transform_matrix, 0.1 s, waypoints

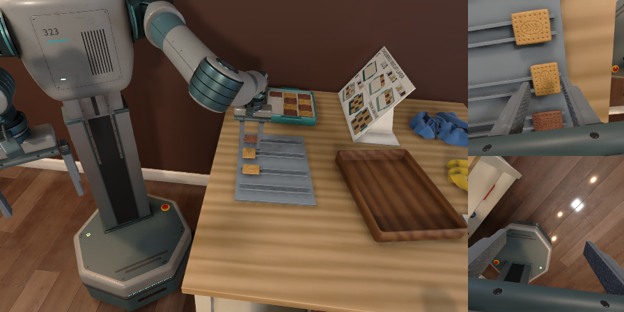R 496 -165 264, 0 0 -100, 0 -100 0, 128. L 301 475 62, 0 -1 -100, -52 -85 1, 51. Base. Camera 1077 -31 774, -67 38 -64, 47 88 3
right matrix: 1.000 0.000 -0.002 0.496 0.000 -1.000 0.001 -0.165 -0.002 -0.001 -1.000 0.264; gripper: 0.128
left matrix: 0.854 -0.521 -0.001 0.301 -0.521 -0.853 -0.008 0.475 0.003 0.007 -1.000 0.062; gripper: 0.051
base: 0.000 0.000 0.000

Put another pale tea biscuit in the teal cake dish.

right matrix: 1.000 0.000 0.000 0.496 0.000 -1.000 0.000 -0.165 0.000 0.000 -1.000 0.264
left matrix: 0.854 -0.521 -0.002 0.301 -0.521 -0.853 -0.007 0.475 0.003 0.007 -1.000 0.058
base: 0.000 0.000 -0.001
